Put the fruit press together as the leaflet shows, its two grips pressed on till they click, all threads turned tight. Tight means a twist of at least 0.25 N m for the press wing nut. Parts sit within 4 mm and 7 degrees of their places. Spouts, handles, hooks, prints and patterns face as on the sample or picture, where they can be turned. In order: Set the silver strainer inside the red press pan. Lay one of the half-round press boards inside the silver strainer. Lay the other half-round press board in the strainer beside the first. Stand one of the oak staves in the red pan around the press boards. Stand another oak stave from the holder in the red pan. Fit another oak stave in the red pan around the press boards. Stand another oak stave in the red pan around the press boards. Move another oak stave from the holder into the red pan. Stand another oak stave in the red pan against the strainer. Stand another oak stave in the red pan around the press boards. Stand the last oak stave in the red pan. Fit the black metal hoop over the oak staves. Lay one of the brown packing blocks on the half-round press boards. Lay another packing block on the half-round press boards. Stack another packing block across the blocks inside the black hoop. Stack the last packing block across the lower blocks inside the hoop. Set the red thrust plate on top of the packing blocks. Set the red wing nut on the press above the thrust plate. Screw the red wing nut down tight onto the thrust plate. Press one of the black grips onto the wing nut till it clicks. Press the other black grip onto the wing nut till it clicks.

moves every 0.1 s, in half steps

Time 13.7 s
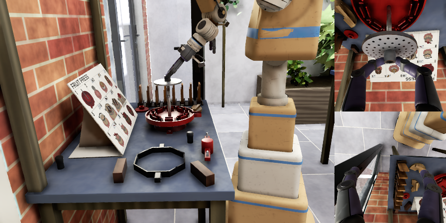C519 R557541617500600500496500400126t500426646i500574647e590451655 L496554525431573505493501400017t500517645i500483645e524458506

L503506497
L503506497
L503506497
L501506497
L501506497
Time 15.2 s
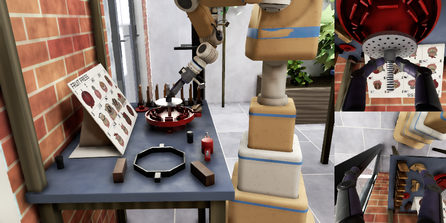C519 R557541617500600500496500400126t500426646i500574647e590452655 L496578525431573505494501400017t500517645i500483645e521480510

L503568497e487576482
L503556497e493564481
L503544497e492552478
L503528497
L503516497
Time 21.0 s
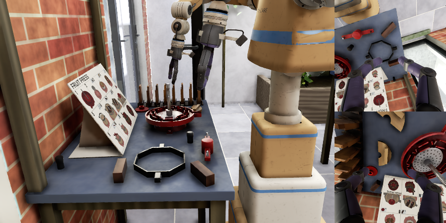C519 R500569564477597498514501401079t500448646i500543646e545473602 L519541425478597495472489405033t500525646i500475647e536445383

R472604521497508520500t500508500i500488500e500582513
R484588515497506516500t500508500i500488500
R494566507498504511500t500508500i500488500
R498544501t500510500i500489500
R501520497t500512500i500495500
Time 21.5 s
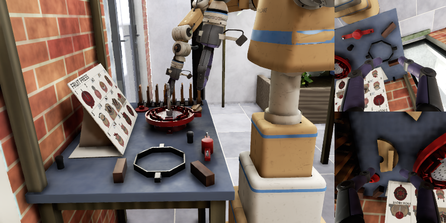C519 R495590567467594497510500400048t500461646i500526647e545488603 L519541425478597495472489405033t500525646i500475647e536445383

R503508497t500512500i500496500
Rt500512500
R502498499501500502500t500504499i500490498
R502496499t500518493i500470487
Rt500508498i500490497
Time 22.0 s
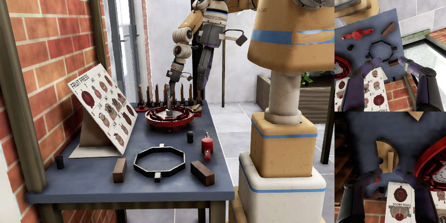C519 R495591567466594497510501400016t500479644i500512643e545489603 L519541425478597495472489405033t500525646i500475647e536445383

Rt500499502i500510503
hold
R501496497
hold
hold
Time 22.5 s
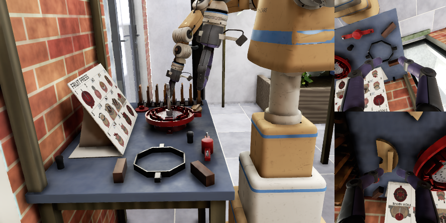C519 R494591567466594497510501400027t500478646i500521646e545489603 L519541425478597495472489405033t500525646i500475647e536445383

R501498497
hold
hold
R503512501
R503530501
R503540501
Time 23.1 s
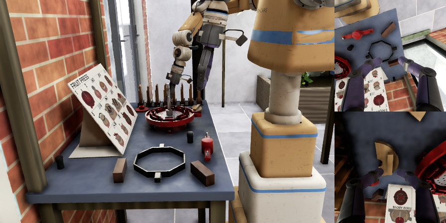C519 R494595567466594497510501400027t500478646i500521646e545491602 L519541425478597495472489405033t500525646i500475647e536445383

R503540501e502538495
R504534500498500501500
R504524499t500505500i500496500
R502512499
R502504499t500505500i500495500
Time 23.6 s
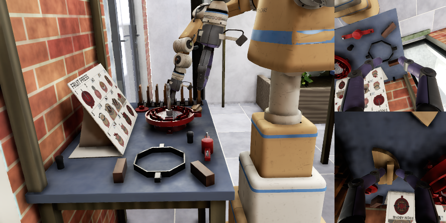C519 R495602567466594496510500400020t500482646i500518646e545498601 L519541425478597495472489405033t500525646i500475647e536445383

Rt500505500i500495500
Rt500505500i500496500
Rt500505500i500495500
Rt500503500i500495500
Rt500507497i500489496
Rt500515493i500478489
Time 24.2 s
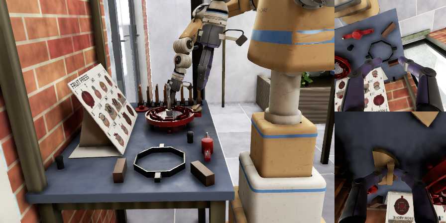C519 R495602567466594496510500400010t500487646i500514647e545498601 L519541425478597495472489405033t500525646i500475647e536445383

Rt500521488i500470482
Rt500520489i500471483
Rt500521489i500470483
R501494497
R501474497
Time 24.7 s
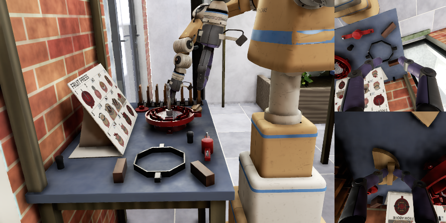C519 R495602567466594496510500400007t500489645i500513646e545498601 L519541425478597495472489405033t500525646i500475647e536445383

R501446497
R504414492
R504392482500502500500
R505376468500504500500e492428501
R507374457
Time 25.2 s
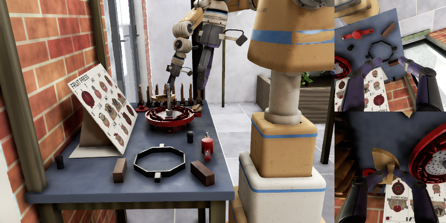C519 R495581564465594496509499400007t500489645i500513646e547486604 L519541425478597495472489405033t500525646i500475647e536445383

R509382439501506497500
R509390422501508497500
R512408406502508499500
R514424394500508500500e448446413
R515438381500508500500e449438391
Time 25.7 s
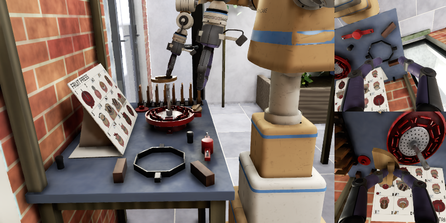C519 R497556544465594499503500400007t500489645i500513646e538470591 L519541425478597495472489405033t500525646i500475647e536445383

R518456376e456440376
R519490380502504499500e459472374
R519524386502506499500e462510375
R514570418500506500500e467550406
R506600459498506501500e476576447
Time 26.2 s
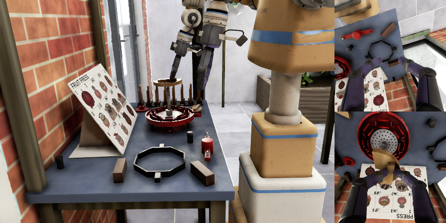C519 R501558516466594502497501400007t500489645i500513646e528467561 L519541424478597495472489405033t500525646i500475647e536445383

R503612490
R500602506498504501500
R500582511
R501556508
R504528505
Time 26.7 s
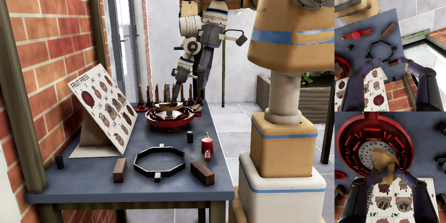C519 R500581515466594502494501400007t500489645i500513646e525484557 L519541425478597495472489405033t500525646i500475647e536445383

hold
hold
hold
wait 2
R501496504
hold
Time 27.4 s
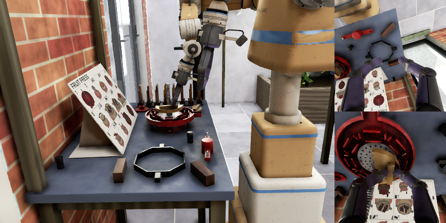C519 R501582515466594502495500400007t500489645i500513646e525485558 L519541425478597495472489405033t500525646i500475647e536445383

hold
hold
R503500503
R504502505497498499500
R506506504
R505506502
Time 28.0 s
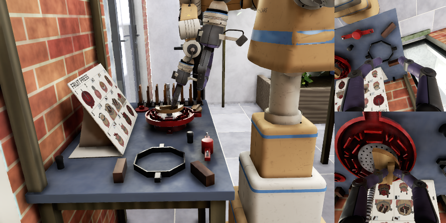C519 R501583516466594501495499400007t500489645i500513646e525486559 L519541425478597495472489405033t500525646i500475647e536445383

R503508501498500501500
R503508501
R503508501
R503508501
R503508501
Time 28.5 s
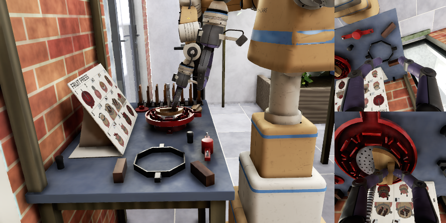C519 R501586516466594500495499400007t500489645i500513646e525488559 L519541425478597495472489405033t500525646i500475647e536445383

R503508501
R503508501
R503508501
R503508501
R503508501
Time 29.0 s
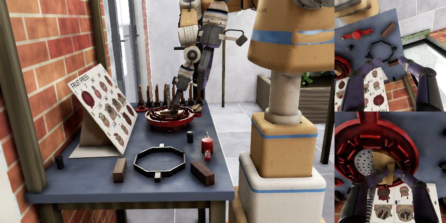C519 R501589516466594500495499400007t500489645i500513646e526490559 L519541425478597495472489405033t500525646i500475647e536445383

R503506501
hold
R503498501
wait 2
Rt500511495i500482492
R503496501t500501500i500498500
R503494501t500498500i500502500
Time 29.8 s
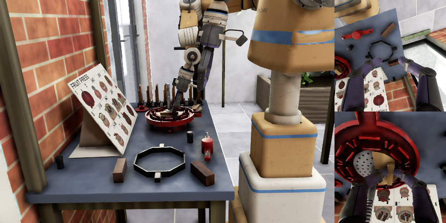C519 R501590516466594500495498400009t500488646i500513646e526491559 L519541425478597495472489405033t500525646i500475647e536445383

R503490501t500497500i500504500
R506474504t500496499i500504499
R515458511499502498500t500501500i500499500
R542454538497508493500t500490500i500510500
R567462565496512489500t500477500i500522500
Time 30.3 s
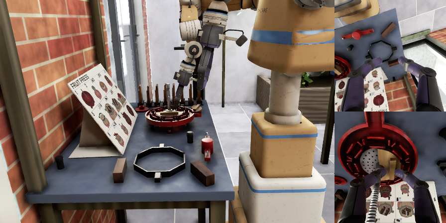C519 R504583519468595500493498400018t500483646i500518646e526486563 L519541425478597495472489405033t500525646i500475647e536445383

R577476586496518482500t500467500i500533500
R577488597494520479500t500472500i500528500
R570500606495524476500t500484500e540492607
R560508608497524475500e549494601
R551514613497524475500e562502603
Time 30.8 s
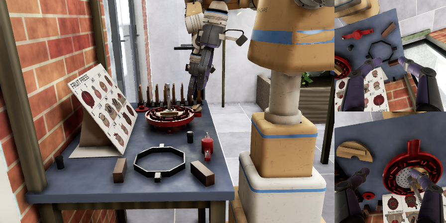C519 R522581543485599500475496403088t500447646i500552647e534483588 L519541425478597495472489405033t500525646i500475647e536445383

R542522612498522477500e567510594
R532530603499518481500e560512576
R520534587500514487500
R510534556501510491500
R505530530
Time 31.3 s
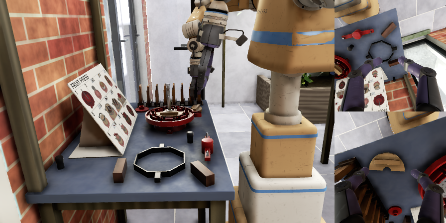C519 R529589567499600499461499408089t500447646i500553647e548487606 L519541425478597495472489405033t500525646i500475647e537445383

R502518512501502497500
R501506504
hold
hold
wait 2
R501496497
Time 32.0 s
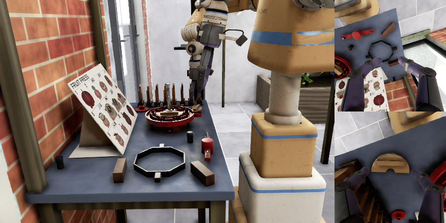C519 R529592568500600500460500408089t500447646i500553647e549488606 L519541425478597495472489405033t500525646i500475647e537445383

R500496496
hold
hold
hold
R504514499
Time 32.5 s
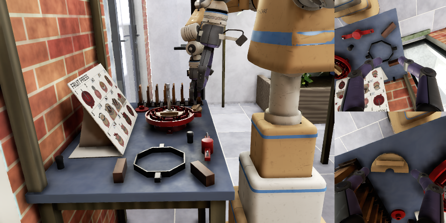C519 R529592568500600500460500408089t500447646i500553647e548488606 L519541425478597495472489405033t500525646i500475647e537445383

R504530499
R504540499
R502536499
R502532499
R502524499t500507500i500494500
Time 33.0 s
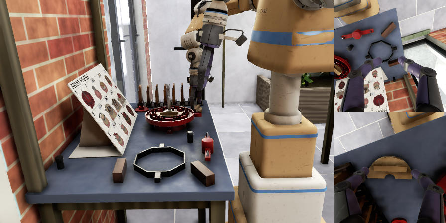C519 R529601568500600500460500408089t500447646i500553647e547494604 L519541425478597495472489405033t500525646i500475647e537445383

R502514499t500513500i500488500
Rt500511500i500488500
Rt500501500i500496500
Rt500504500i500490500
Rt500510499i500483498
Rt500511499i500483498
R502494499t500516498i500479497
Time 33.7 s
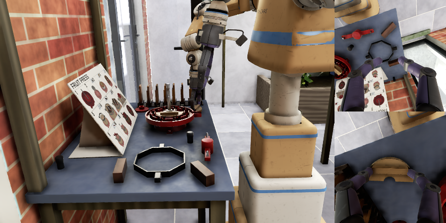C519 R529603568500600500460500408071t500455646i500543647e547495604 L519541425478597495472489405033t500525646i500475647e537445383

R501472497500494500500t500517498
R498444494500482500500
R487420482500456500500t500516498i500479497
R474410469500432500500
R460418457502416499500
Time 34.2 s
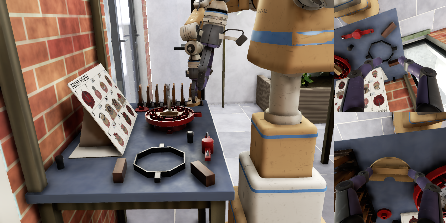C519 R526589565500600499487499401070t500456646i500543647e546487604 L519541425478597495472489405033t500525646i500475647e537445383

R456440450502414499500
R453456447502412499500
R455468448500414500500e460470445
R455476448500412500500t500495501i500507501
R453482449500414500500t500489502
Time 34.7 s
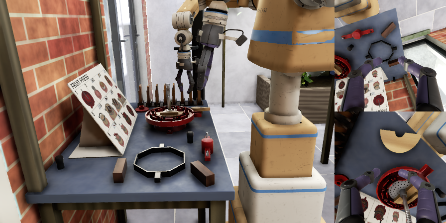C519 R514578552500600500560500420042t500469645i500527645e536478591 L519541425478597495472489405033t500525646i500475647e536445383

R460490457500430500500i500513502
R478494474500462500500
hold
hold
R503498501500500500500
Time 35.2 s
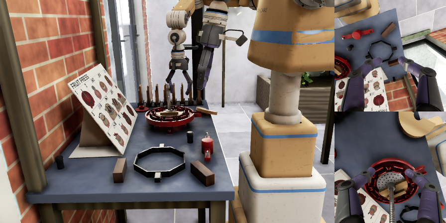C519 R509577546500600500582500442063t500460646i500540647e533477584 L519541425478597495472489405033t500525646i500475647e536445383

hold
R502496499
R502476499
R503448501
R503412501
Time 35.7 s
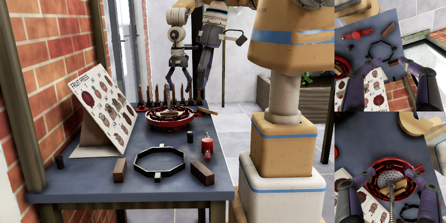C519 R508572546500600500582500443063t500460646i500540647e533474585 L519541425478597495472489405033t500525646i500475647e536445383

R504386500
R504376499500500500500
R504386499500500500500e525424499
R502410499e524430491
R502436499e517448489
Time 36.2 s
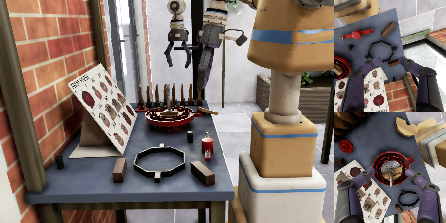C519 R509545546499600500582500443063t500460646i500540647e540456586 L519541425478597495472489405033t500525646i500475647e536445383

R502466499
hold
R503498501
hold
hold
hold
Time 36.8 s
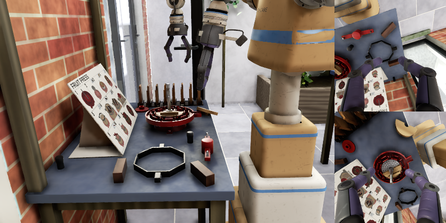C519 R509541546500600500582500443063t500460646i500540647e541452586 L519541425478597495472489405033t500525646i500475647e536445383

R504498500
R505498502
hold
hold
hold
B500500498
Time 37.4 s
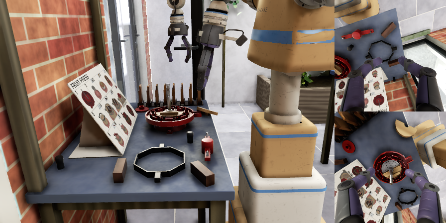C519 R509541547500600500582500443063t500460646i500540647e541453586 L519541425478597495472489405033t500525646i500475647e536445383

B502499490
B506498477
B509497463
B512497450
B514496439
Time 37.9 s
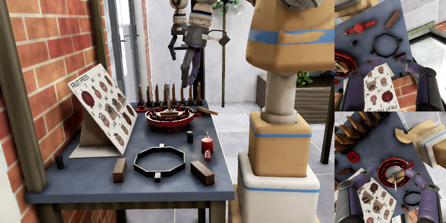C519 R513541558500600500575500433063t500460646i500540647e548453592 L509541436478597498461489409033t500525646i500475647e524445391

B516495431
B517494424
B518494422
B518493420
B518493422
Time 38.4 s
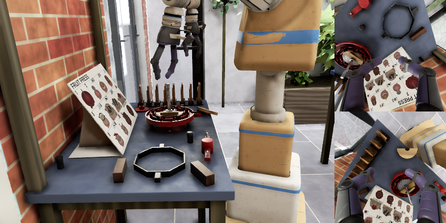C519 R529541583500600500554500416063t500460646i500540647e571453606 L491541466478597504438489423033t500525646i500475647e494445418

B517494429
B515496436
B512496447
B509497458
B506498473
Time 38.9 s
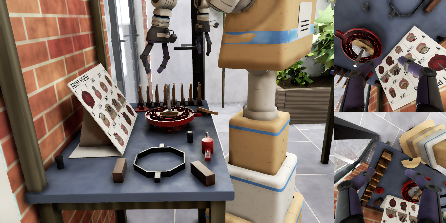C519 R543541598500600500536500407063t500460646i500540647e591452612 L484541491479597508424489436033t500525646i500475647e476445445

B504499486
hold
hold
hold
hold
